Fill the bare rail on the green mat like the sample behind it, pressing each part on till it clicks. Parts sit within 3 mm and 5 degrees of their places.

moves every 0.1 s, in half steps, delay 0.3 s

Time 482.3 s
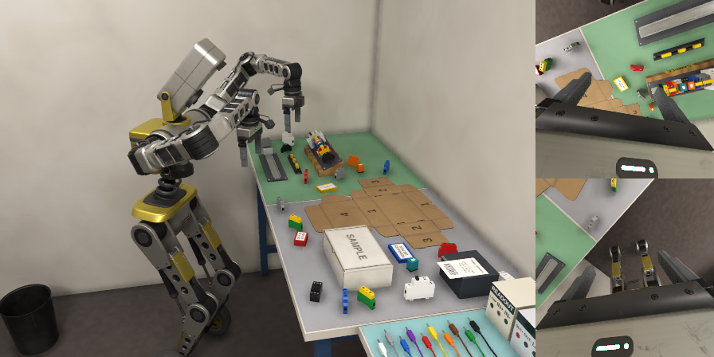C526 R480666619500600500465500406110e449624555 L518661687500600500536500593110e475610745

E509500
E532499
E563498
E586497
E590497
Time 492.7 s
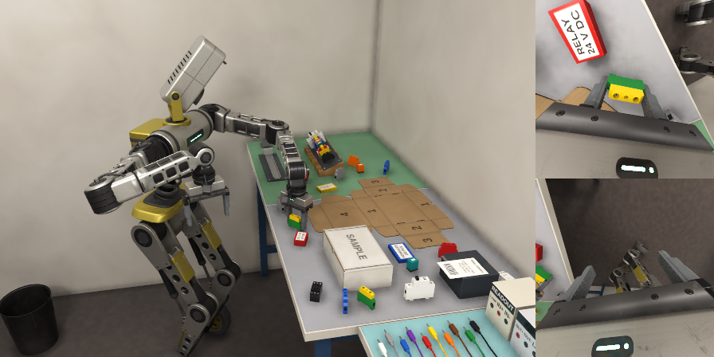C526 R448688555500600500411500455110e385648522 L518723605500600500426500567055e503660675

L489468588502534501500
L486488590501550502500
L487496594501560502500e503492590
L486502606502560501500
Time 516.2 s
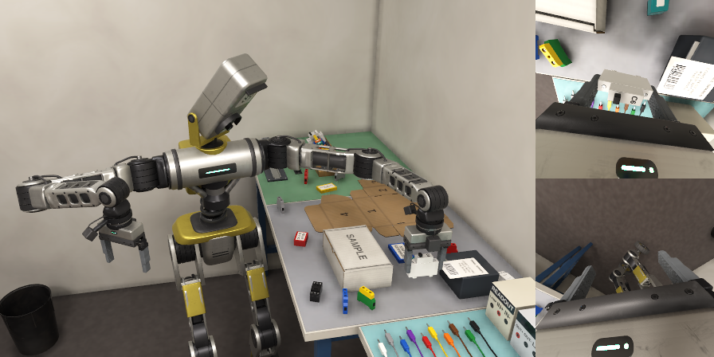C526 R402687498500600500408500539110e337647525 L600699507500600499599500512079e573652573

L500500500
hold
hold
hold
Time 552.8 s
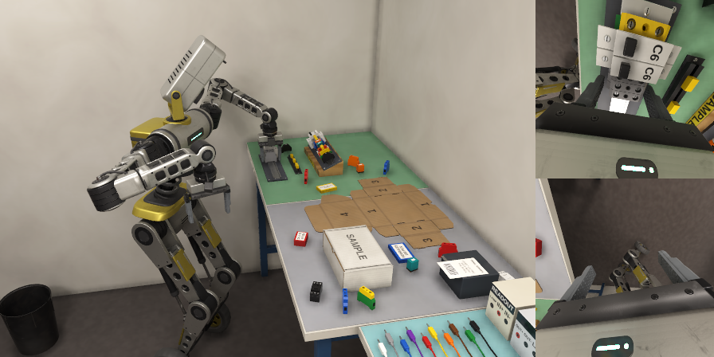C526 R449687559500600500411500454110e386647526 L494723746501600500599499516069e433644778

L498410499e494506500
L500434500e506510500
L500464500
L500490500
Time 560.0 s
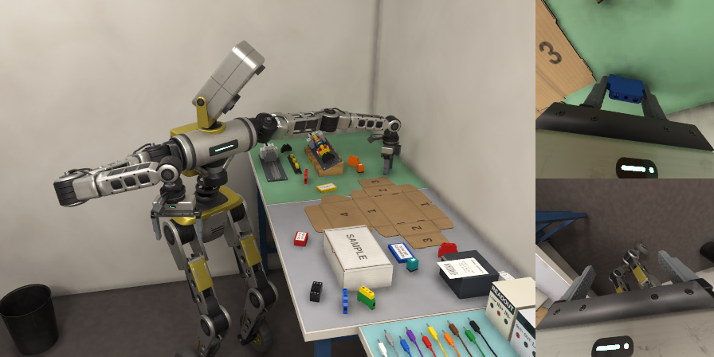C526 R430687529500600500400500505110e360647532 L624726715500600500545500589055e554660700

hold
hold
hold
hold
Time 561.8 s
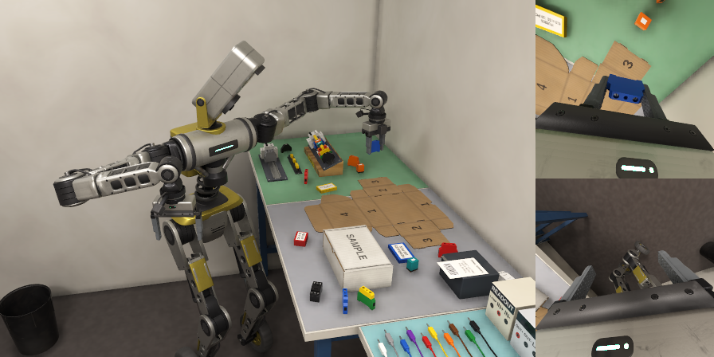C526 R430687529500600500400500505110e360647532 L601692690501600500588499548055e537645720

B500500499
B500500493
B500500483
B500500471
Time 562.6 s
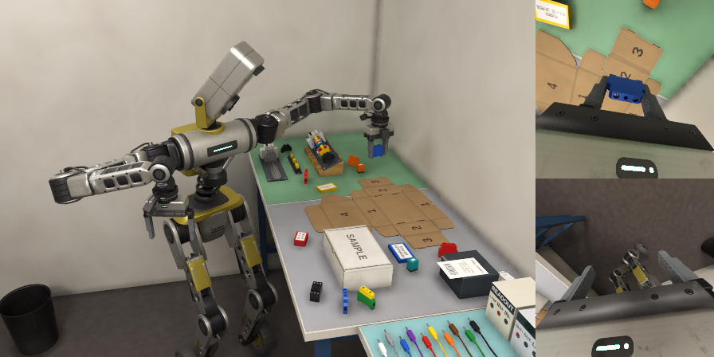C526 R421687530500600500401500513110e351647539 L604692675500600500593500537055e543645712

L499500498 B500500430
B500500426
R498500501 L500500500 B500500424
L500500500500502500500 B500500425
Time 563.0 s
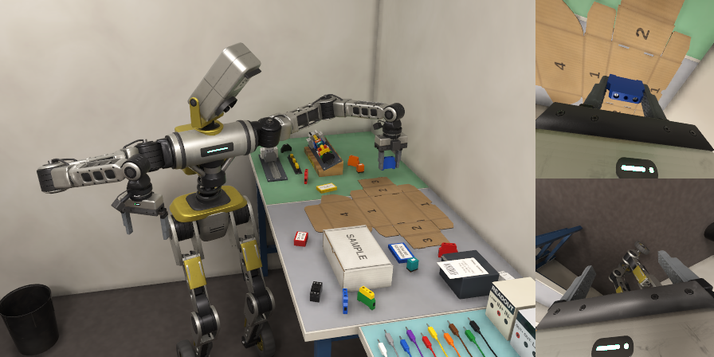C526 R403687535500600500405500530110e338647553 L608692646500600500598500521055e553645696

B500500427
L500500500 B500500431
B500500437
B500500444
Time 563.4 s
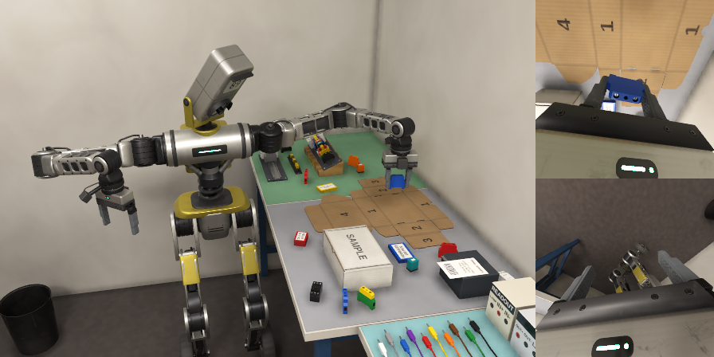C526 R378687548500600500415500553110e318647586 L604692601499600500600501494055e565645661

R501500498 B500500452
L502500501 B500500462
B500500474
L500500503 B500500485
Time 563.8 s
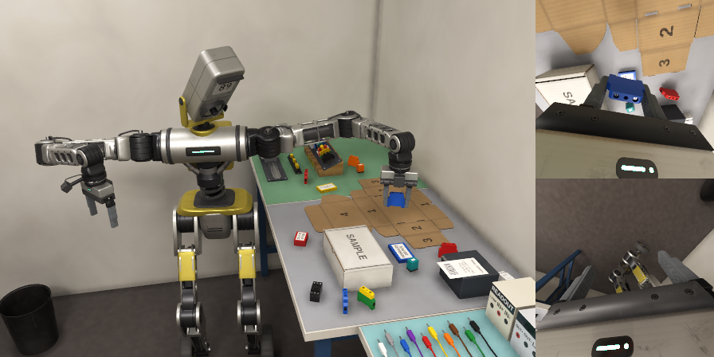C526 R363687560500600500426500568110e311647608 L595692573500600500597500476055e567645638

R501500498 L502500504498498499500 B502500495
B509500501
L500500500500500500500 B520500503
B531500503
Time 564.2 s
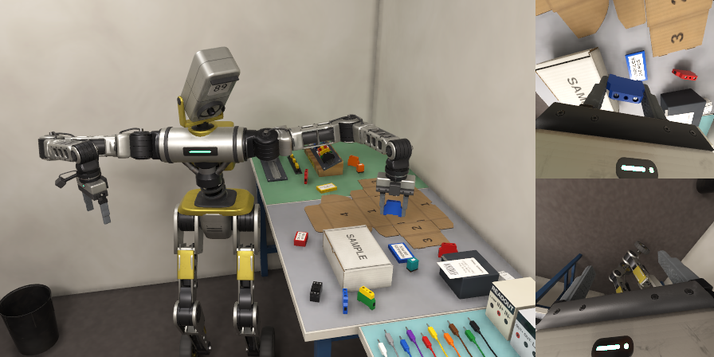C526 R359687564500600500430500572110e310647614 L592692565500600500596500472055e567645632

B541500504
B550500505
B557500505
B562501506
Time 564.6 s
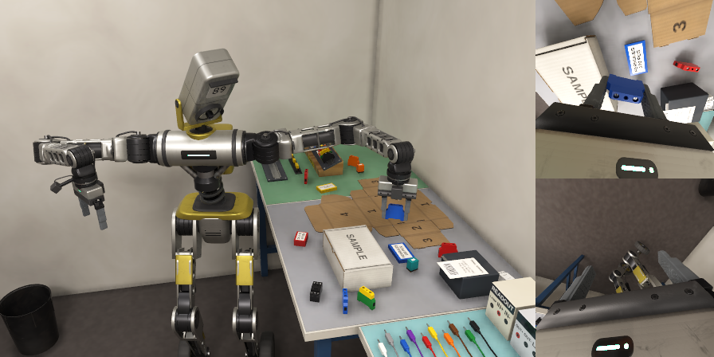C526 R359687550500600500429500571110e309647600 L592692554500600500596500473055e566645621

B564501506
B563500506
B561500506
B557500506
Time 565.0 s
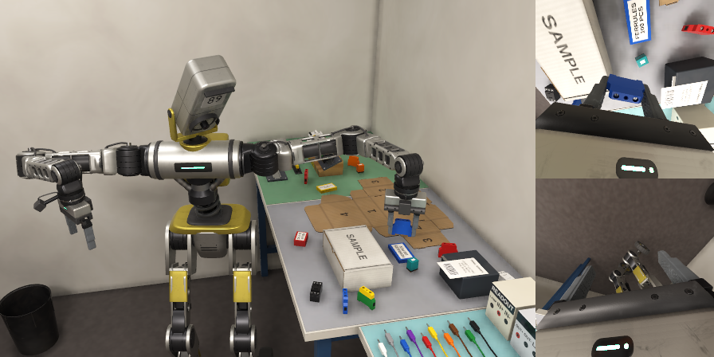C526 R360687526500600500428500570110e309647579 L592692533500600500597500474055e566645603

B551500505
B543500504
B533501503
B522500502
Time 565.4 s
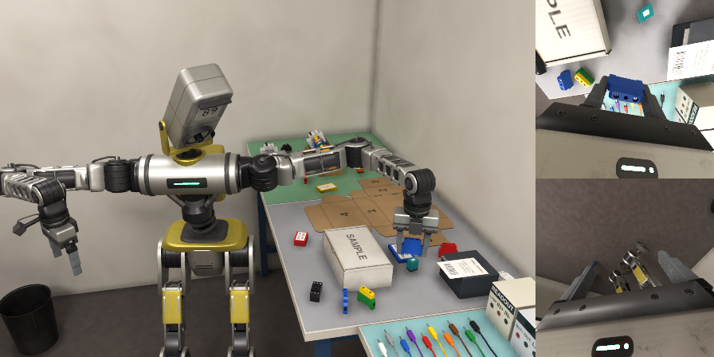C526 R360688495500600500427500568110e308647543 L593692506500600500597500476055e565645573

B511500501
B503500503
B499500508
B499500516
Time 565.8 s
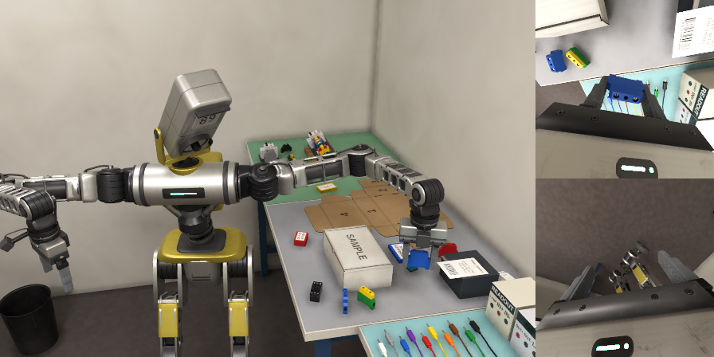C526 R361687483500600500426500568110e309647532 L593693497500600500597500477055e565645564

B500500525
R501500498 B501500533
L502500501 B501500540
B500500547
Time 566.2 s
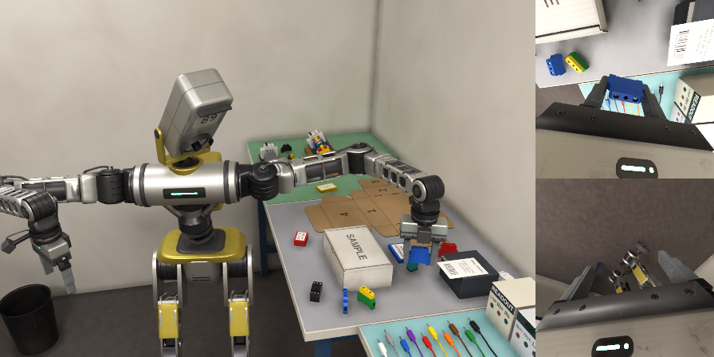C526 R364687481500600500424500565110e309647528 L595692503500600500598500480055e565645566

B500500554
L500500503 B500500560
R501500499 B500500565
B500500569
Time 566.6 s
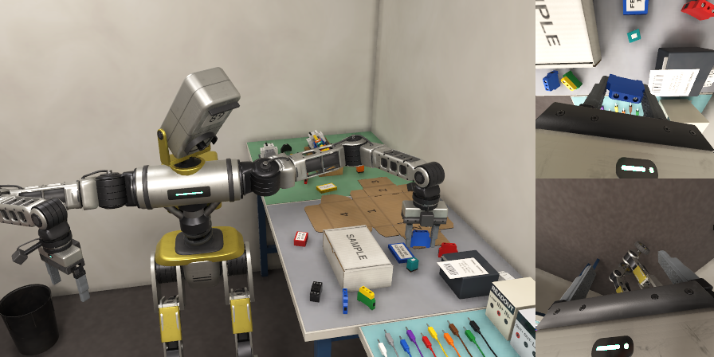C526 R375687472500600500416500554110e314647513 L602692524500600500600500493055e563645582

B500500573
B500500576
B500500579
L501500502 B500500580
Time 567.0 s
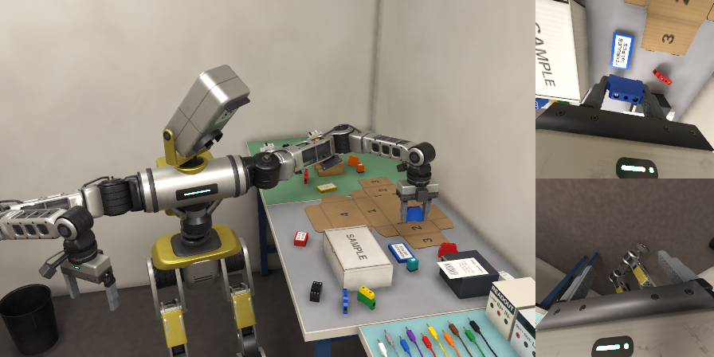C526 R395687461500600500407500536110e327647489 L606692559500600500599500514055e556645607

B500500581
B500500580
B500500579
B500500577
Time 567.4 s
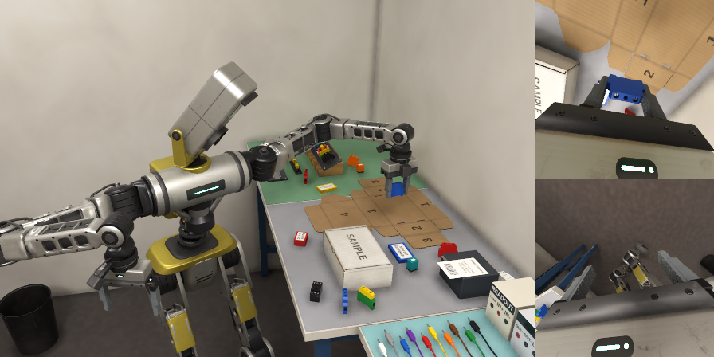C526 R420687454500600500401500512110e347647465 L601692601500600500593500538055e542645634

B500500575
B500500571
B500500566
L500498498 B500500561
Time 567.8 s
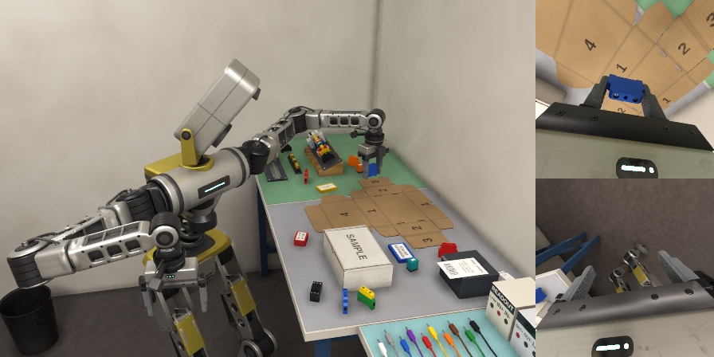C526 R447687453500600500401500488110e373647446 L587692640500600500581500559055e520645658

B500500556
B500500549
B500500542
R498500500 L500500498 B500500535
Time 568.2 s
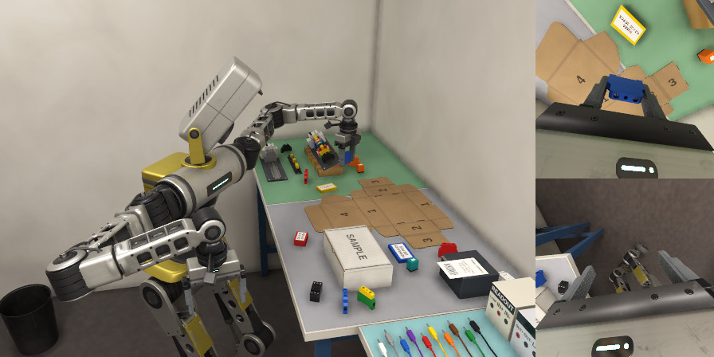C526 R468687458500600500405500468110e399647435 L568692668500600500567500574055e499645673

B500500528
L502500499 B500500520
B500500511
R498500499
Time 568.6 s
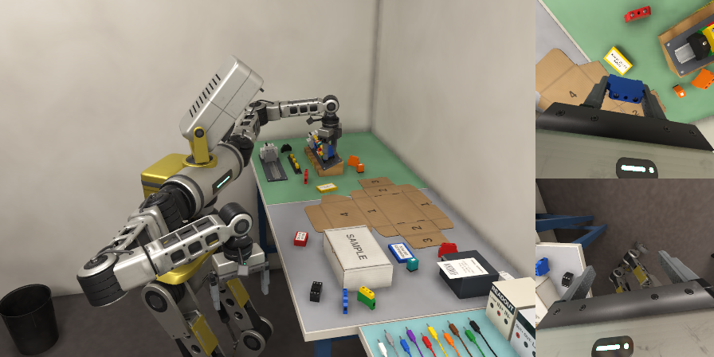C526 R481687462500600500410500457110e416647431 L554692683500600500557500582055e483645680

L501500498
hold
hold
L472500529500512500500
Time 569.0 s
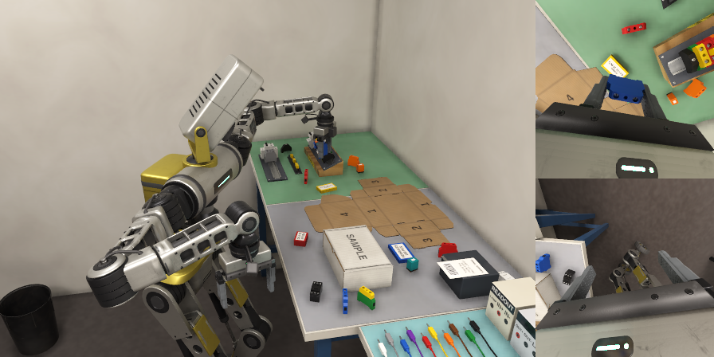C526 R483687463500600500411500454110e421647431 L550692686500600500555500584055e478645682

L444500560500524500500
L424498579500530500500
L418498586500534500500
L415500589500536500500
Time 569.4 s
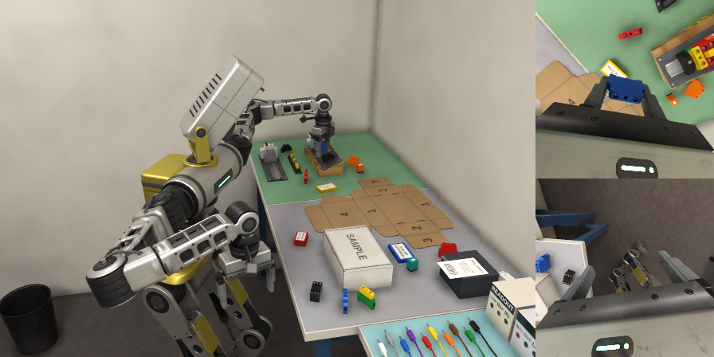C526 R483687463500600500411500454110e421647431 L544692692500600500562500578055e473643682

L414500591500538500500
L414500591500538500500
L415500589500538500500
L415502589502550501500
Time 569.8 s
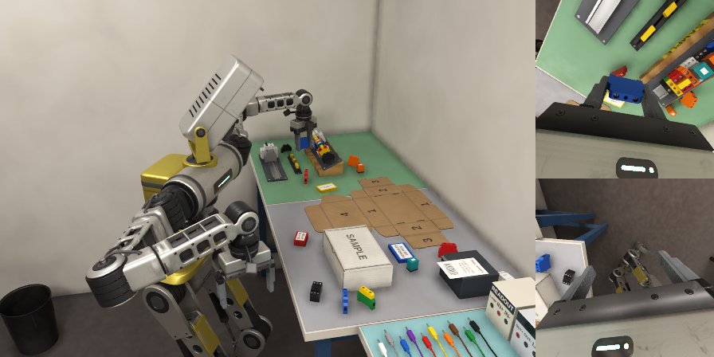C526 R483687463500600500411500454110e421647431 L528692709500600500579500561055e462641682

L417508588502560501500
L423528583502542501500
L432548573500518500500
L453560551
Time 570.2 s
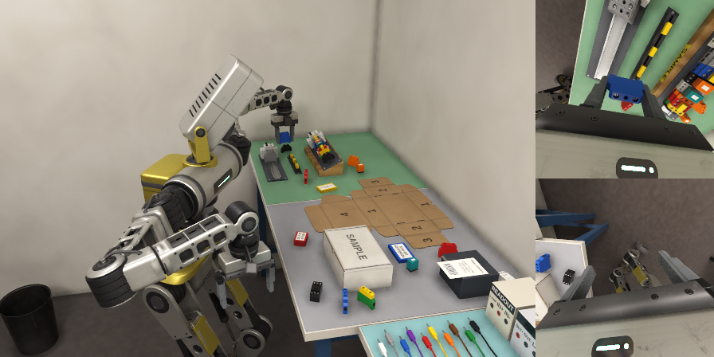C526 R483687463500600500411500454110e421647431 L506693731501600499597500525055e454642681

L478562525
L493538508
L499512502502500501500
hold
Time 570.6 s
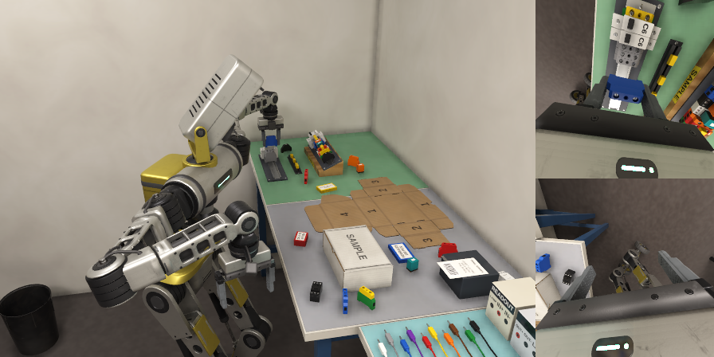C526 R483687464500600500411500454110e421647431 L494705742501600499598500518055e455648682

hold
L502520501500502500500
L504540501
L503550503
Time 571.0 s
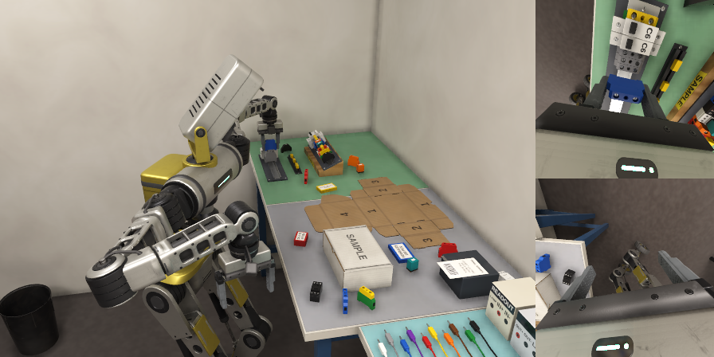C526 R483687463500600500411500454110e421647431 L494707742500600500598500518055e455648682

L501550504
L499546502
L499542502
L499532502
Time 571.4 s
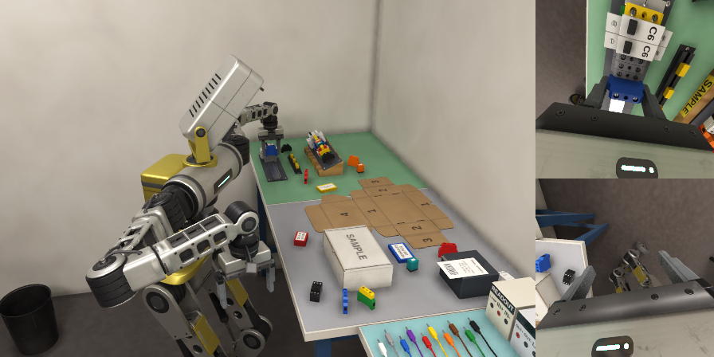C526 R483687463500600500411500454110e421647431 L495717743500600499599500517055e456653682

L500524500
L500524500
L500532500
hold
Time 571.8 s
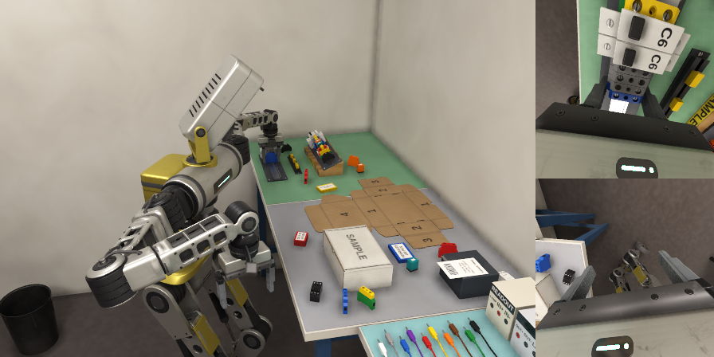C526 R483687463500600500411500454110e421647431 L494723743501600500599499517055e457656683

L500532500
hold
hold
L500514500
L500500500
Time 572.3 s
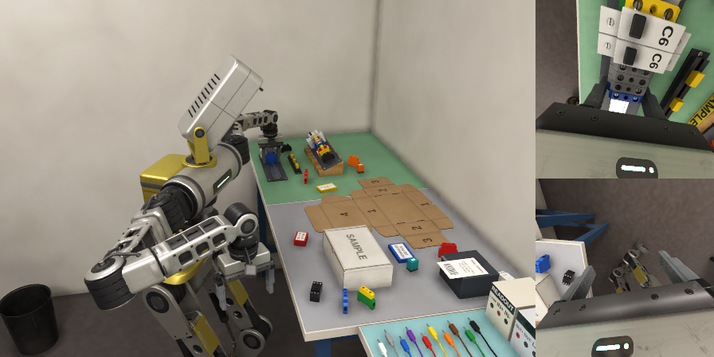C526 R483688463500600501411500454110e421647431 L495724743501600501599499517055e458657683

L501496498500502500500
hold
hold
hold
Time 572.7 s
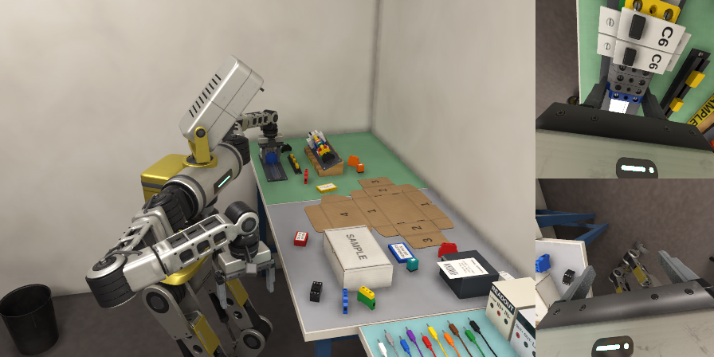C526 R483687464500600500411500454110e421647431 L495724743501600500599499517055e457656682

L501496498500500500514
hold
hold
hold
L499494502
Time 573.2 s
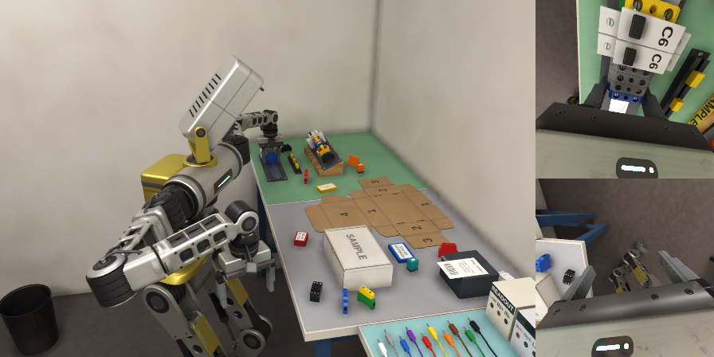C526 R483687464500600500411500454110e421647431 L495724743501600500599499517060e457656682

L499460502
L504424495500502500509
L521418465
L541432433500502500500
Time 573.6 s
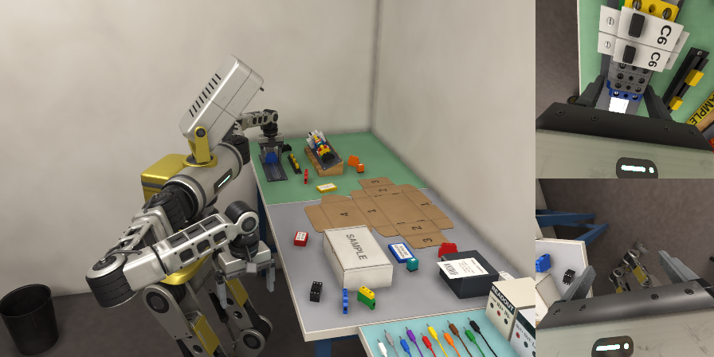C526 R483687464500600500411500454110e421647431 L495723743501600500599499517069e457656682

L556458410500518500500
L564482398499534502500
L568496393498536501500
L568500391498530499500
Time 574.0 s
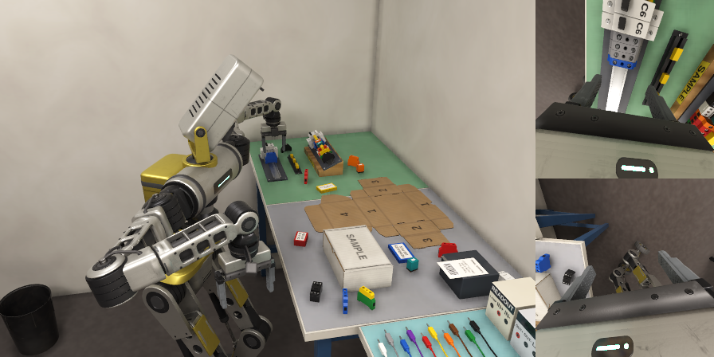C526 R483687463500600500411500454110e421647431 L500706736501600501599499516078e451648681

L566502391498526499500
L563502389498524499500
L561500387498524499500
L557500386498526499500
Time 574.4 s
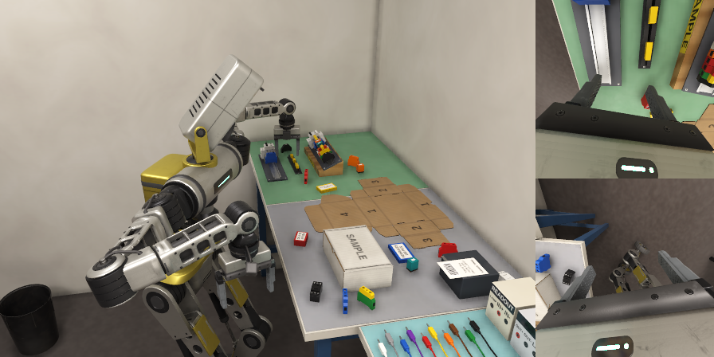C526 R483687463500600500411500454110e421647431 L517704710500600501599500489078e451645681

L552500384500526500500e548512506
L548502383500526500500
L544500382498526499500
L540500381498526499500
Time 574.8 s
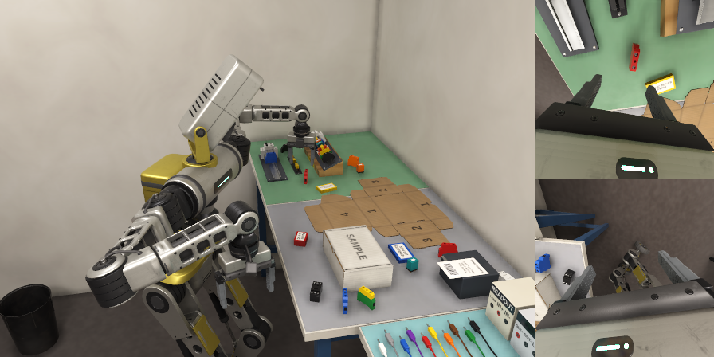C526 R483687463500600500411500454110e421647431 L529704688500600500596500472078e457645682

L538500380500526500500
L536500379500526500500
L533502378498526499500
L531502378498526499500
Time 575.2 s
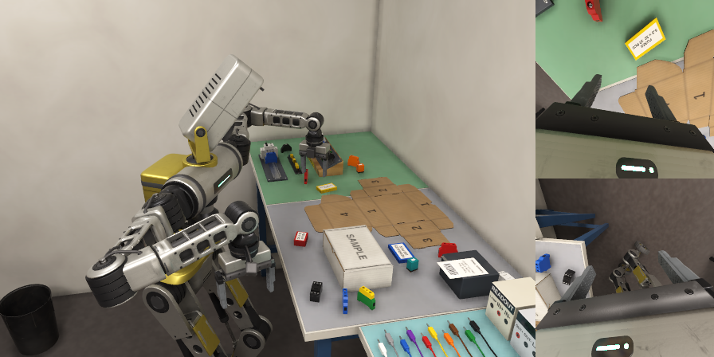C526 R483687463500600500411500454110e421647431 L541704659500600500587500451078e475648683

L526500378500526500500
L521500377499526502500
L519500376498526499500
L515500375498524499500e595516435
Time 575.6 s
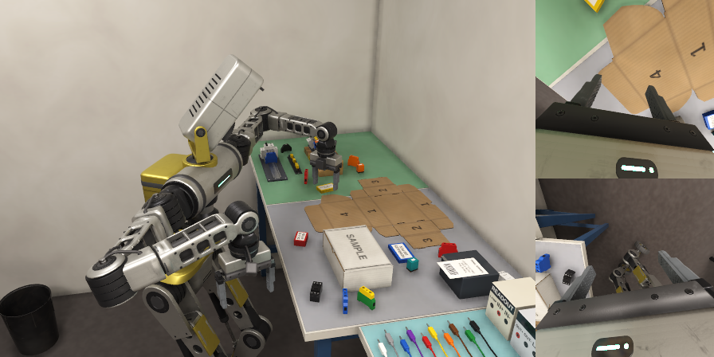C526 R483687464500600500411500454110e421647431 L548704635501600500577500437078e491651680

L511500374500524500500
L507500373500526500500
L505500374498526499500
L502498375498526499500
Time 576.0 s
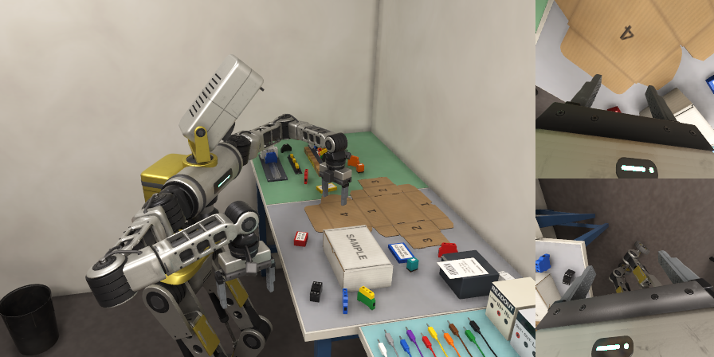C526 R483687464500600500411500454110e421647431 L552704608500600500564500423078e513656668

L498500374500528500500e559502395
L495500373500528500500
L491500372498526499500
L486500374498524499500
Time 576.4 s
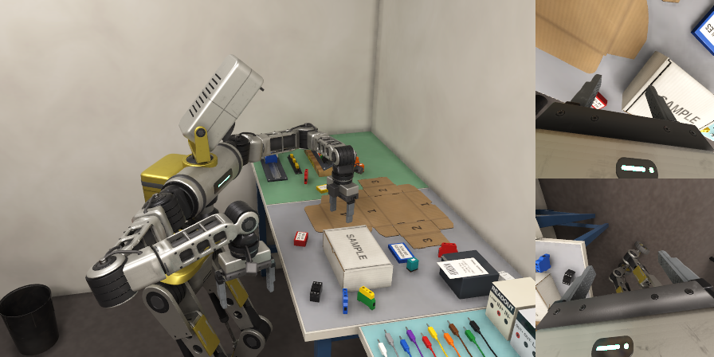C526 R483687464500600500411500454110e421647431 L554704580500600500547500412078e531659647

L483500376498524499500
L479500375498526499500
L477500376501526498500e495490377
L474500377501524498500e485486378
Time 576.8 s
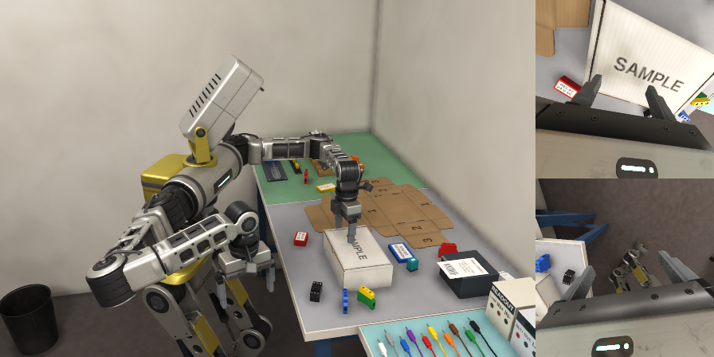C526 R483687463500600500411500454110e421647431 L553704548500600500526500403078e542659615

L472500377498524499500e473488381
L474500379498526499500
L477500397498522499500
L481500423498516499500
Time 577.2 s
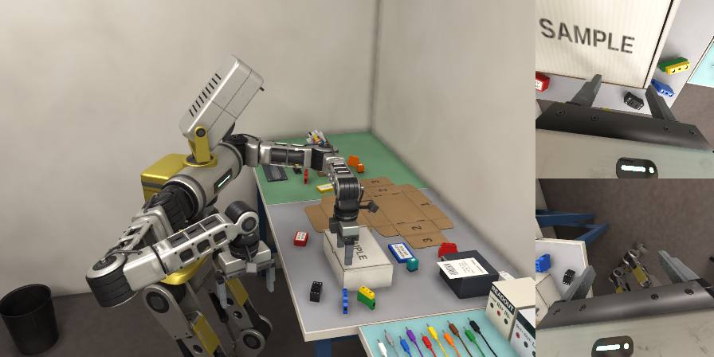C526 R483687463500600500411500454110e421647431 L549704524500600501509501400078e541657594

L491500460498508499500
L500500487
hold
hold
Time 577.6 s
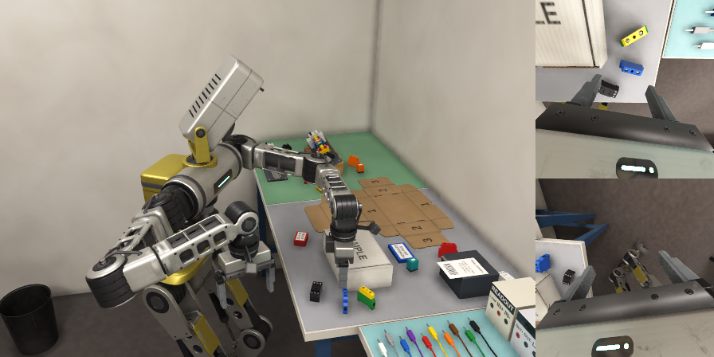C526 R483687463500600500411500454110e421647431 L544704501500600501493501400078e532655572

L506528500
L511558499
L506574500
L502576499
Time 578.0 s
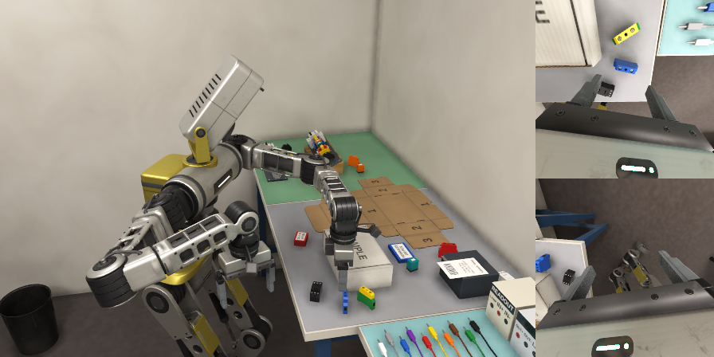C526 R483687463500600500411500454110e421647431 L544704499500600500492500400078e531657570

L501566498
L500552500
L500528500
hold
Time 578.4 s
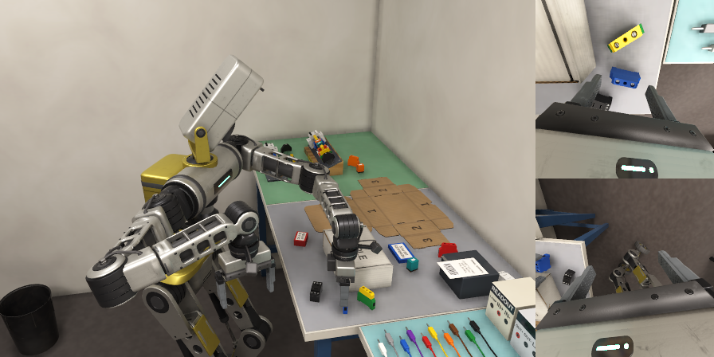C526 R483687463500600500411500454110e421647431 L545721499500600500492500400078e530665570

L500500500
L499500502500500500460
L501500502500500500460
L502500501500500500460
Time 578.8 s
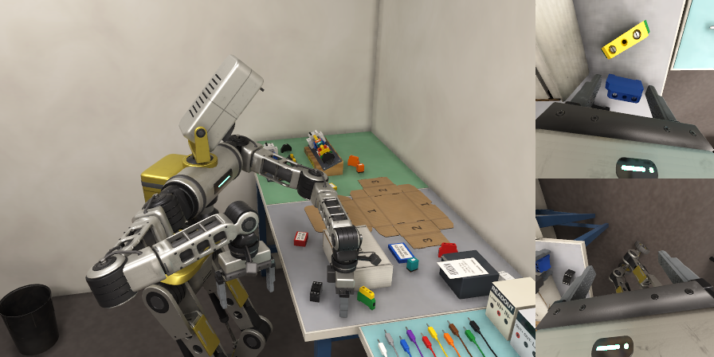C526 R483687463500600500411500454110e421647431 L545726499500600500492500400078e529667569

L500500500500500500490
L500500500500500500490
L500500500500500500490
hold
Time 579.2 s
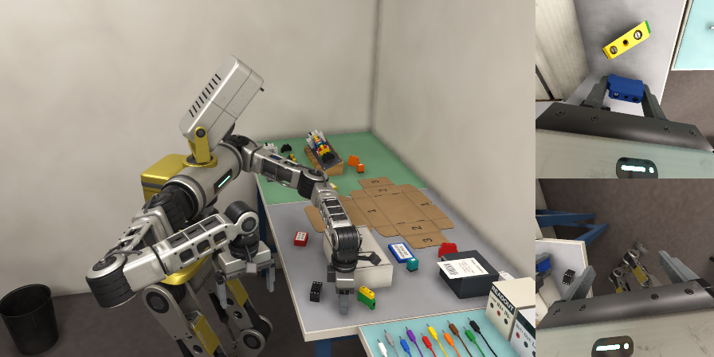C526 R483687463500600500411500454110e421647431 L545726499500600500492500400055e530667570

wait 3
L500458500e507470504
L500414500
L503388511
L505384525
L512396556499494502500
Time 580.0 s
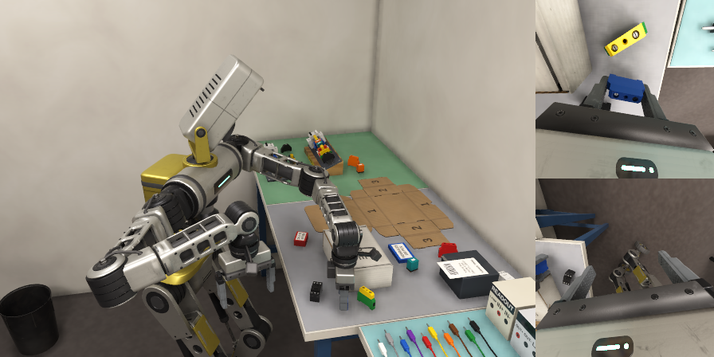C526 R483687463500600500411500454110e421647431 L546719499501600500492500400055e530664570

L518420585499486502500
L523454609500476500500e542480604
L526480621502468501500
L526496627501468502500
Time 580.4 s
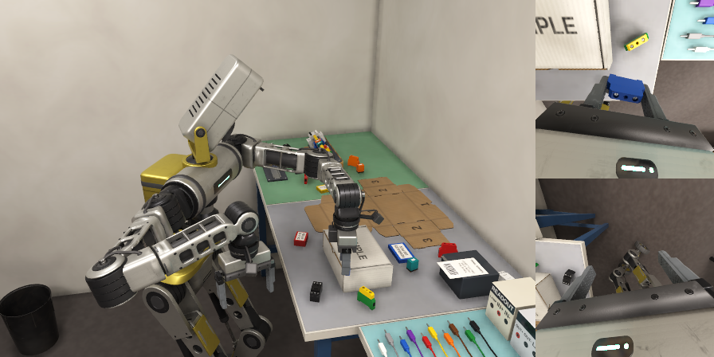C526 R483687463500600500411500454110e420647431 L548694511500600499497499400055e537652582

L524502628501472502500
L521504630501474502500
L518504629502474501500
L513504629502474501500
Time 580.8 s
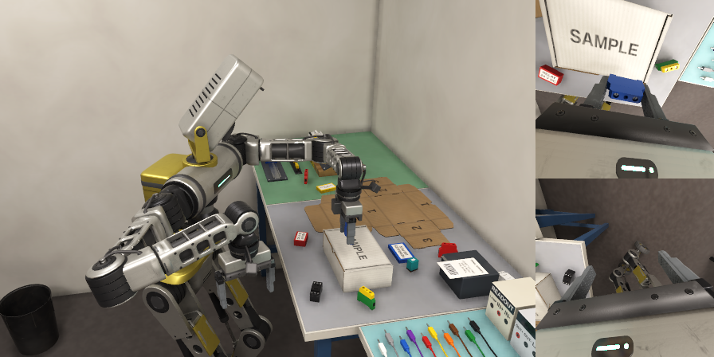C526 R483687463500600500411500454110e420647431 L553691539500600499520499402055e542652609

L511502629501474502500e470498619
L507502630501472502500
L502502630502472501500
L499502629500472500500
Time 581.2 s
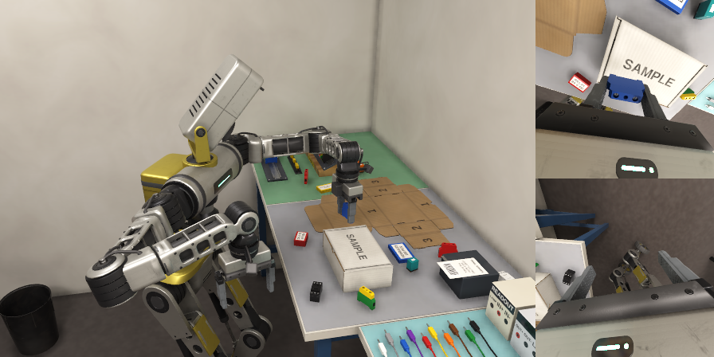C526 R483687463500600500411500454110e421647431 L555691567500600499539499408055e537654635

L495502628500472500500
L491500627502474501500
L489500626502474501500
L487500628502474501500
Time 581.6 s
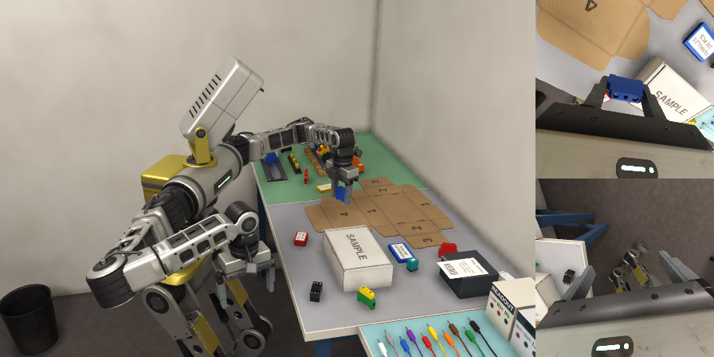C526 R483687463500600500411500454110e421648431 L554692596500600499558499418055e523654659

L482500628502474501500
L476500627500474500500
L473500625500474500500
L471500625502474501500
